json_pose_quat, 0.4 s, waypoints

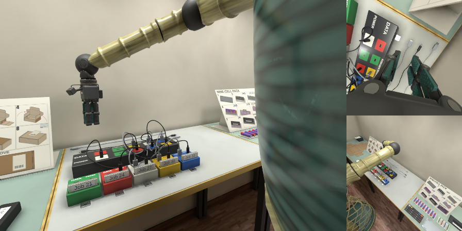R 877 -109 943, 0 4 -100, 98 -18 0, 30. Base. Camera 153 178 1096, 65 -74 -20, -75 -66 -2
{"arm": {"position": [0.877, -0.109, 0.943], "rotation": [0.014, -0.767, -0.641, -0.014], "gripper": 0.030}, "base": [0.000, 0.000, 0.000]}

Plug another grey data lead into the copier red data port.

{"arm": {"position": [0.950, -0.099, 0.952], "rotation": [0.178, -0.780, -0.547, -0.247]}}
